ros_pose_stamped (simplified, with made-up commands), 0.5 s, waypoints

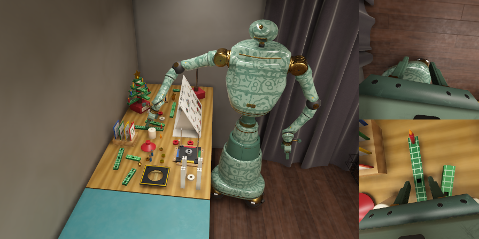R 264 -720 828, 9 -41 -91, -98 -21 -1, 46. L 26 339 580, -4 19 -98, 100 2 -4, 54. Base. Camera 1725 -37 1954, -79 -23 -56, -28 96 0
right_pose: {position: {x: 0.2643, y: -0.7200, z: 0.8277}, orientation: {x: 0.758, y: -0.615, z: 0.170, w: 0.133}}
right_gripper: {position: 0.0456}
left_pose: {position: {x: 0.0260, y: 0.3385, z: 0.5805}, orientation: {x: -0.699, y: -0.708, z: -0.053, w: 0.084}}
left_gripper: {position: 0.0538}
base: {forward: 0.0000, left: 0.0000, turn_left: 0.000}

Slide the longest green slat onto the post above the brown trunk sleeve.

right_pose: {position: {x: 0.2466, y: -0.6741, z: 0.8317}, orientation: {x: 0.758, y: -0.615, z: 0.170, w: 0.133}}
left_pose: {position: {x: 0.0261, y: 0.3385, z: 0.5805}, orientation: {x: -0.699, y: -0.708, z: -0.053, w: 0.084}}
base: {forward: -0.0002, left: 0.0000, turn_left: 0.000}
